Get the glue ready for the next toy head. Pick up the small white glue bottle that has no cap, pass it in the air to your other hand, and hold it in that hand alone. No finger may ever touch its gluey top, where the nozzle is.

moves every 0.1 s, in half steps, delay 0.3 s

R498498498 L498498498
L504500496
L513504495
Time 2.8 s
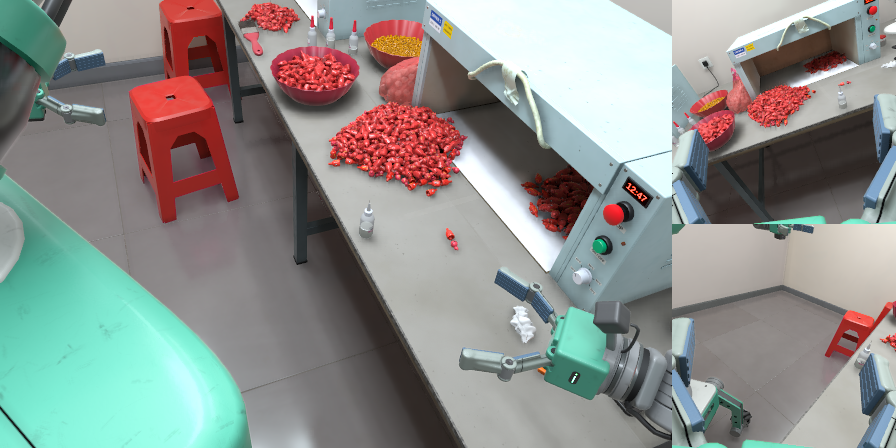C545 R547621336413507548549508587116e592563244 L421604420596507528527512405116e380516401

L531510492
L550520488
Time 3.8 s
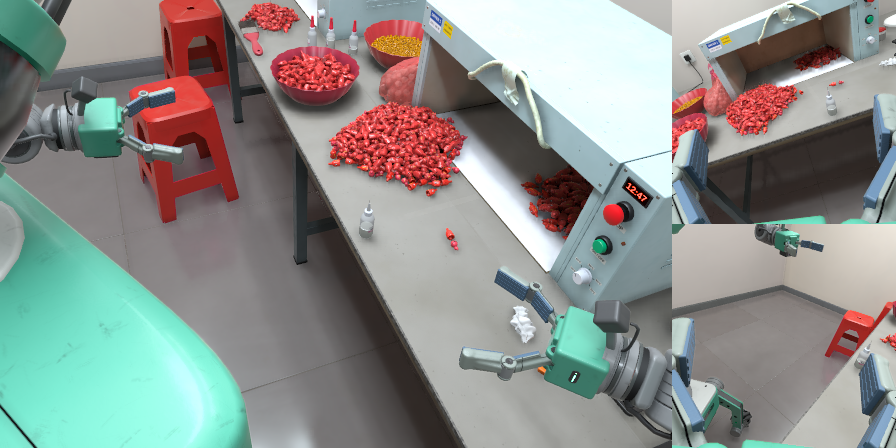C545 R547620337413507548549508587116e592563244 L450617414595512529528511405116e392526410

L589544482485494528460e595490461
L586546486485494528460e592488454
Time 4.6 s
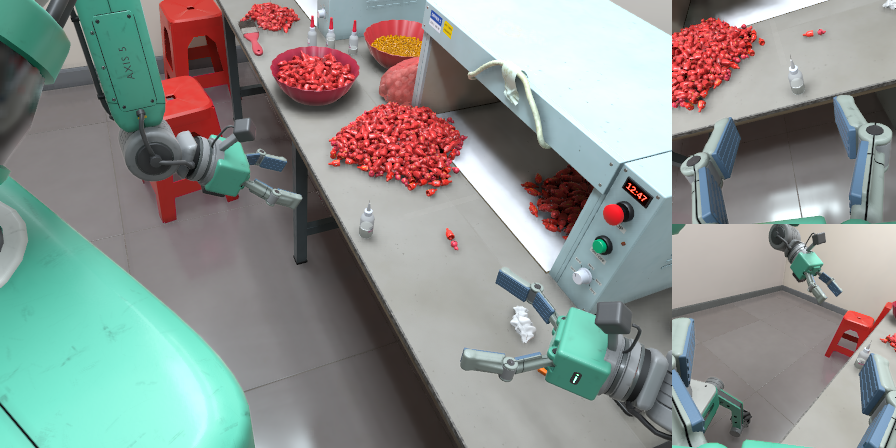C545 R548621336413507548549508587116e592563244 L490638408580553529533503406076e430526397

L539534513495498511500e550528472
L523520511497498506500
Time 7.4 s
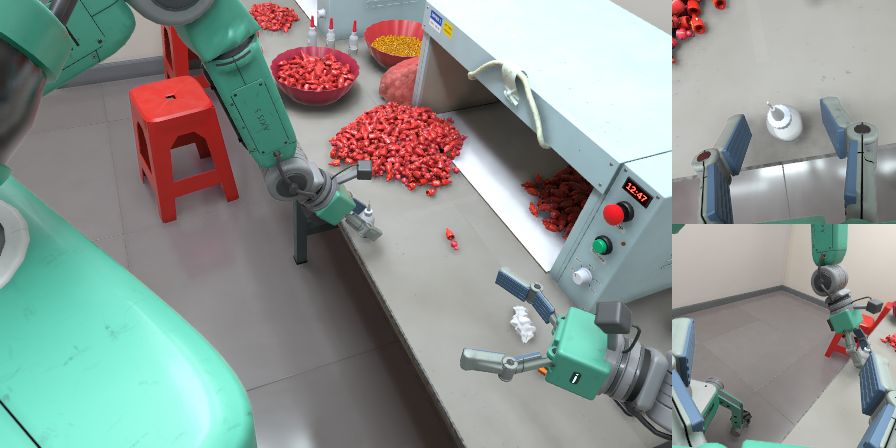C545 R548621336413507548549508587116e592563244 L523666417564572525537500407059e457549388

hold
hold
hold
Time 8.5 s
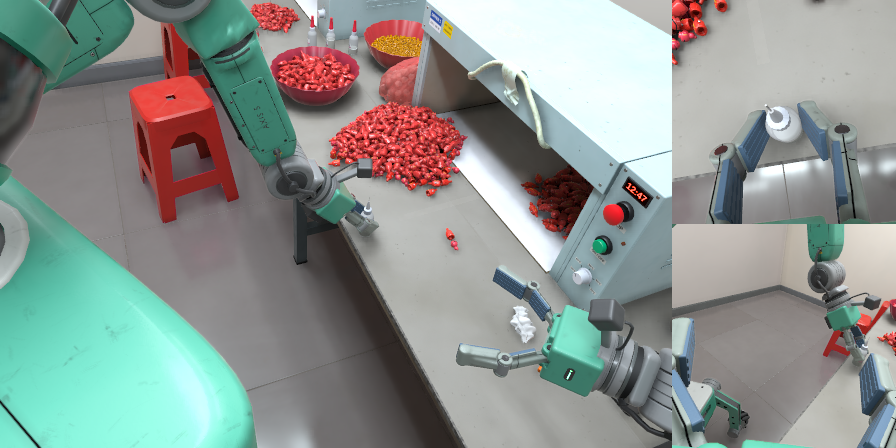C545 R547622339414507550551508586116e592564246 L522665417564572525537500407026e457548387

R492538584500532496460 L509450495500502500500
R493536580500532496460 L515446494500504500500e492470485
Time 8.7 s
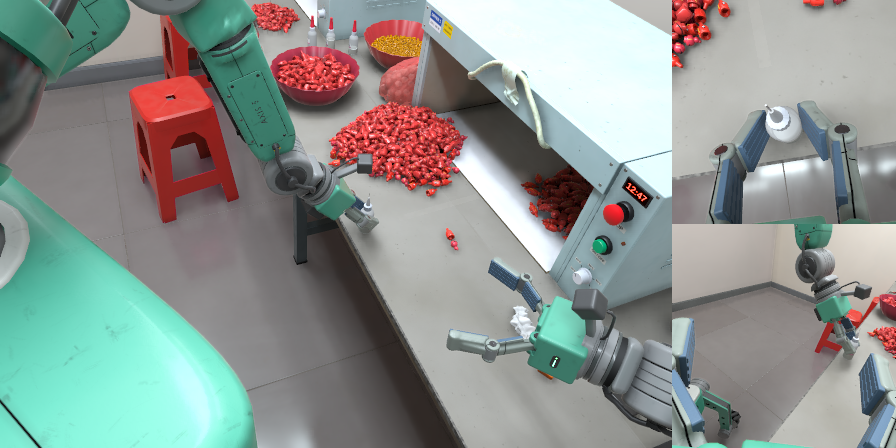C545 R547625346417508555556507583116e592565250 L522662417564572525537500407026e456545387

R491534579500532496500 L523444495500504500500e494472485
R489532579502534496500 L527448495500504500500e495478487
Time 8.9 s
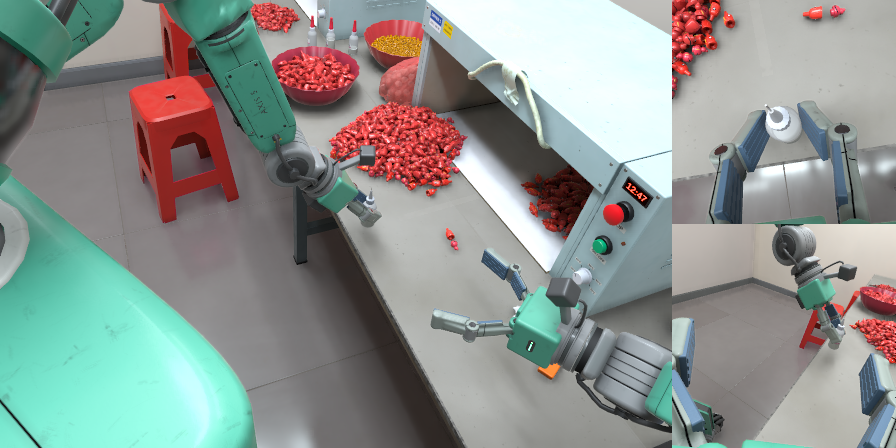C545 R546630355423508564564506576116e593570255 L523657417564572525537500407026e455542386

R489530579500534496460 L525454497500504498500e497484488
R487530579500534496472 L523464497
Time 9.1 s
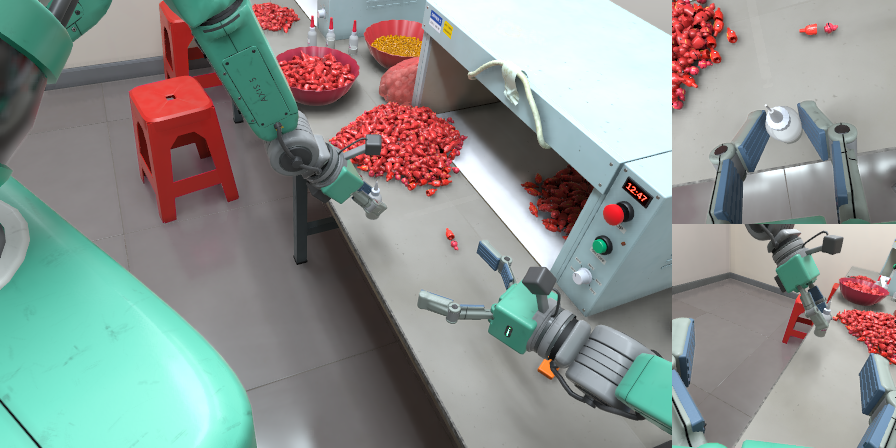C545 R545634364431509572573505569112e593575258 L525651416564573524535500406026e454538384

R484526585501532494500 L520470498500502500500
R482526586500530496500 L514476498
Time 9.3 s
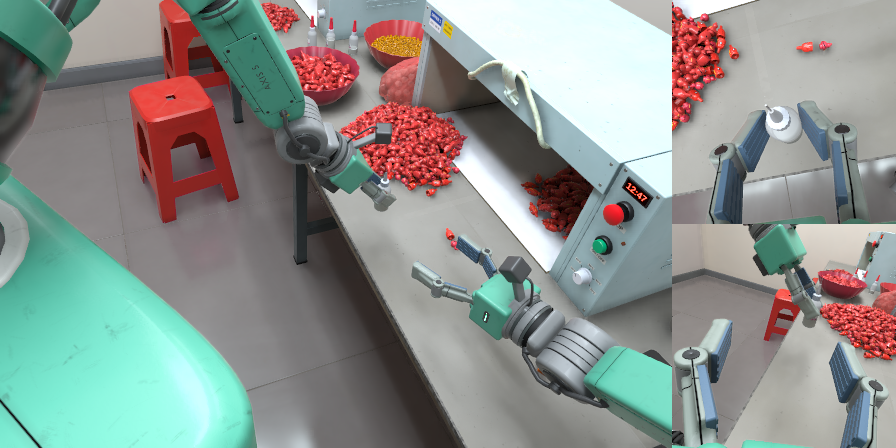C545 R544638373441509580580503559069e592581262 L528646416565573523534500406026e454535382

R481522578500526496500 L508482499
R483516562500520498500 L504488498
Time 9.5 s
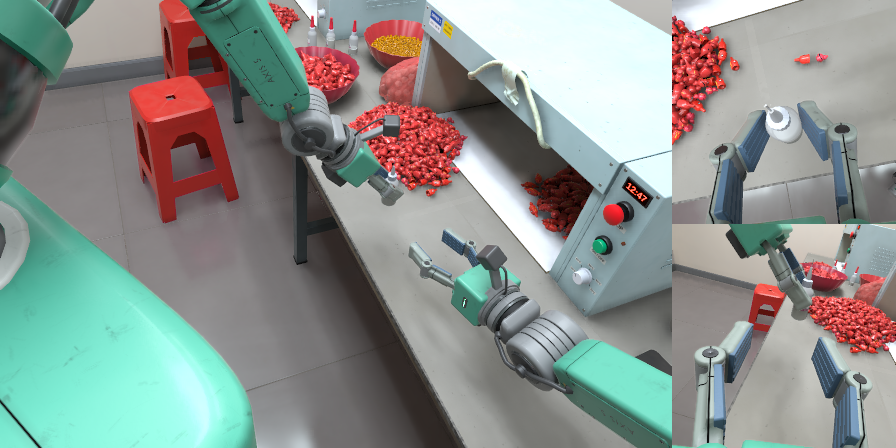C545 R543641382451510586587502549050e591590265 L531643415565572523533500406026e453533380

R487506541502514498500e466572514 L502492498
R491502525e478538514
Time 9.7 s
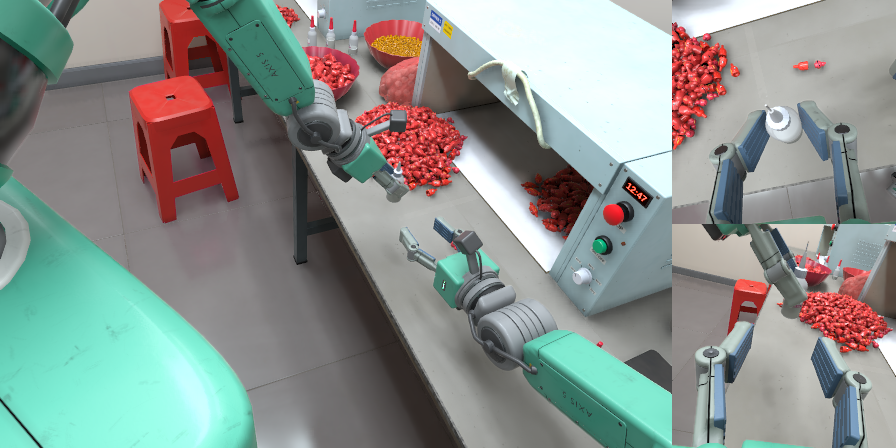C545 R541645392460511591591501540050e588602268 L533641415565573523533500405026e453532380

R495498511500504500500e491512511
hold
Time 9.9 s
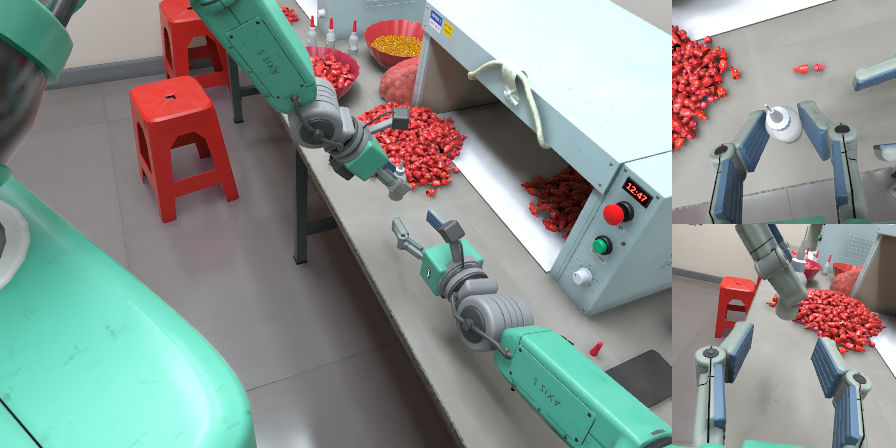C545 R539646398465511593594501535050e584613270 L533640415565573523533500405026e453532380

hold
hold
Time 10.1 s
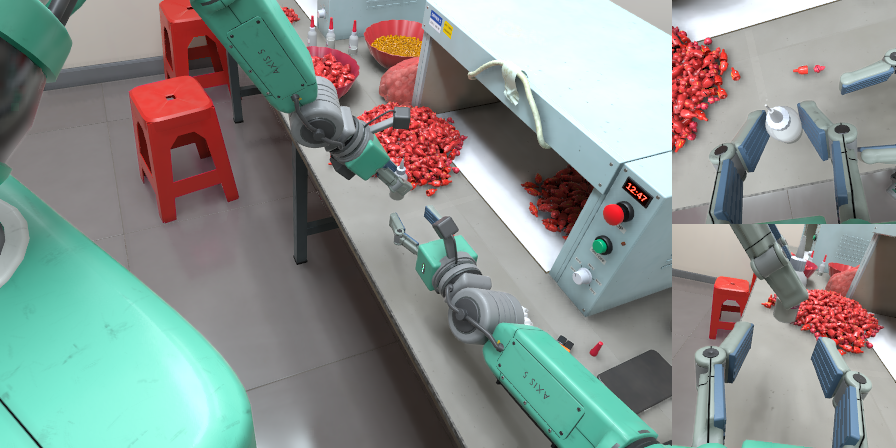C545 R539647400467510594594500533050e581618271 L534640415565572523533500405026e453532380

hold
hold
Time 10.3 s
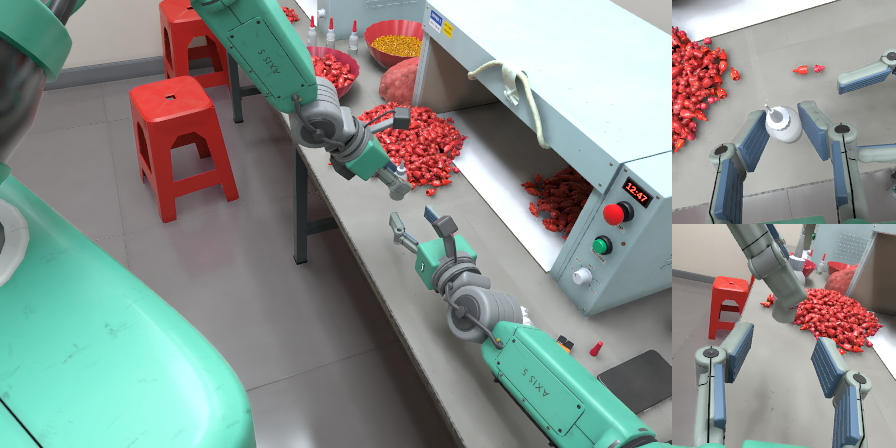C545 R539647400468511594595500532050e581618272 L534640415565572523533500405026e453532380

R491496509
R487496521
R480494536
R476494548
